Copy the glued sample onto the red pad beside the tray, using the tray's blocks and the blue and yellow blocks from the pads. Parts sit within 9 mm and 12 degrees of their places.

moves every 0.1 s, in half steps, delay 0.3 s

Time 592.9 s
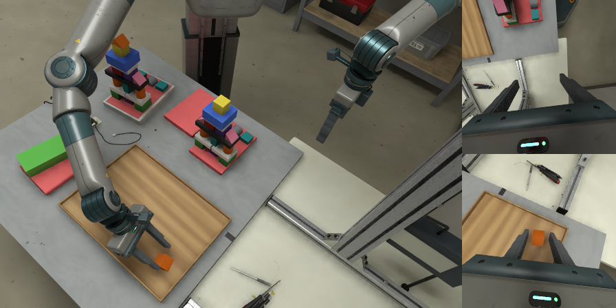C555 R479738319549585481464500407055e417651408 L593672396500600500561500579110e650585457

hold
hold
hold
L498500502
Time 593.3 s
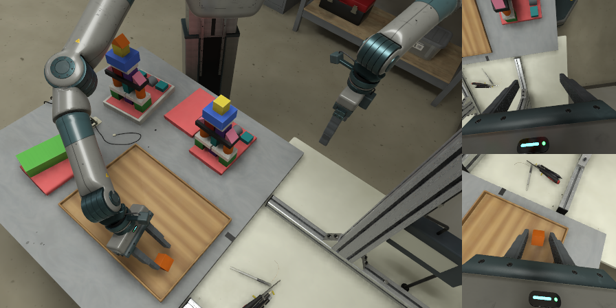C555 R479738319549585481464500407055e417651408 L595673395500600500562500579110e650585457

L496498503
hold
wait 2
R501482504
R501464504
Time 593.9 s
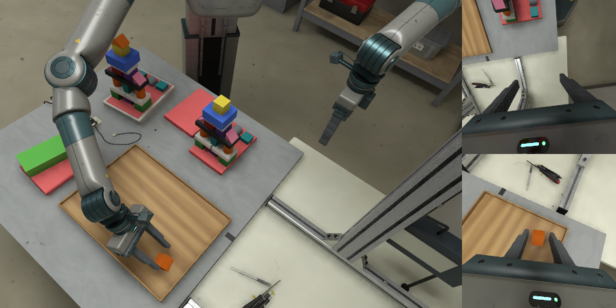C555 R479738319549585481464500407055e417651408 L595673395500600500561500579110e650585457

R500438502
R498422502
R498414502
R500416502e481454493
R501442504
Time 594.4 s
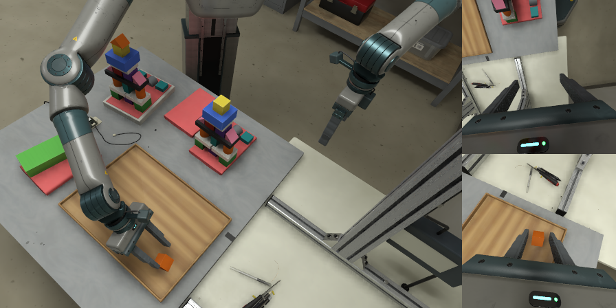C555 R479735319549585481464500407055e414649408 L595673395500600500561500579110e650585457

R503470504
hold
hold
hold
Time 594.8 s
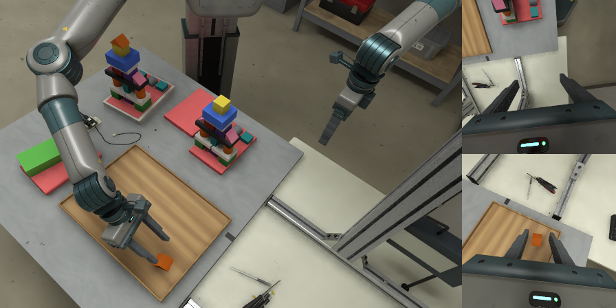C555 R479721319549585480464499407055e409642407 L595673395500600500561500579110e650585457

hold
R498498502
hold
hold
R499498504
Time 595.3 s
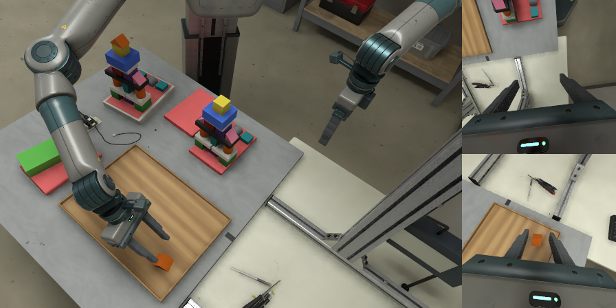C555 R479720319549585481464500407055e409641407 L595673395500600500561500579110e650585457

hold
hold
hold
B501500499
B504501489
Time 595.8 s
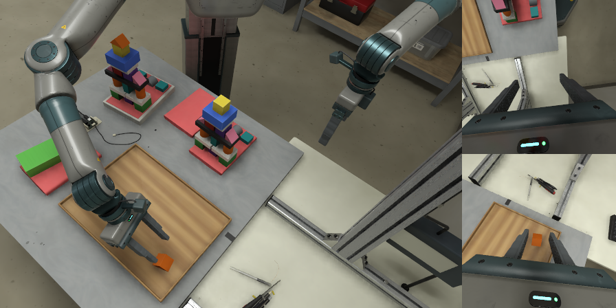C555 R479721320549585481464500407055e409641407 L595673395500600500562500579110e650585457

B511501472
B519502454
B524502444
B524502443
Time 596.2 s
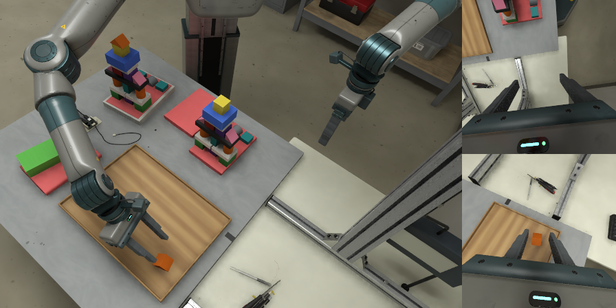C555 R477720320549585480463500407055e408641408 L594673394500600500562500578110e650585455

B521501451
B514501467
hold
hold
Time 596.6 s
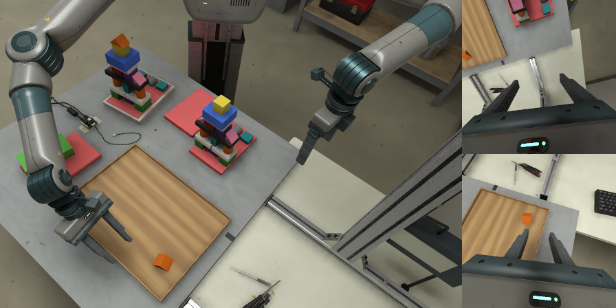C555 R449721317546585474450500413055e394641415 L575673374500600500573500568110e640585427

hold
L503500501
hold
hold
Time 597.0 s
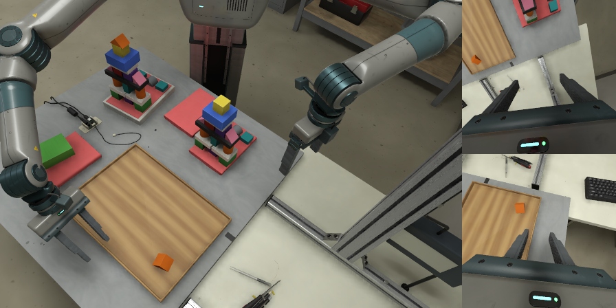C555 R437721318545585471445500416055e388641419 L567673367500600500577499564110e635585417

hold
hold
R501494504
hold
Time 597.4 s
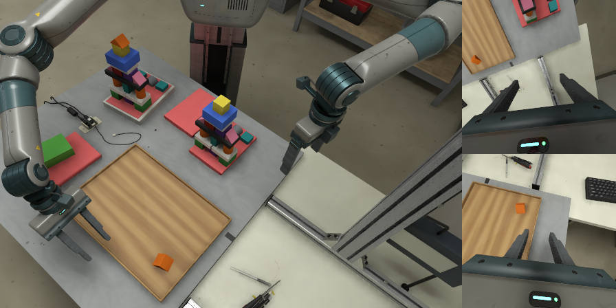C555 R438721318544585471445500416055e389641419 L567673367500600500577500564110e635585416

hold
hold
hold
hold
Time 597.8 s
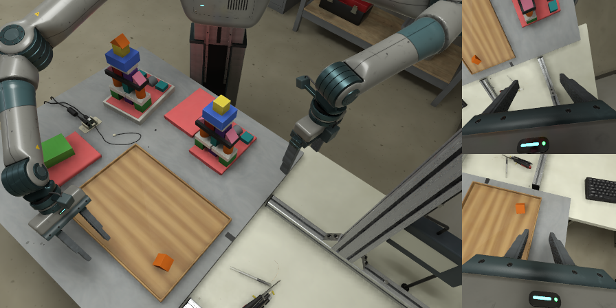C555 R438720319544585471445500416055e389641419 L567673368500600500577500564110e635585417

R501494504e505506496 L501496504e497506497
Re502510495 Le497510499
Re501514496 L501496502e496516501
Re498520494 Le496520501
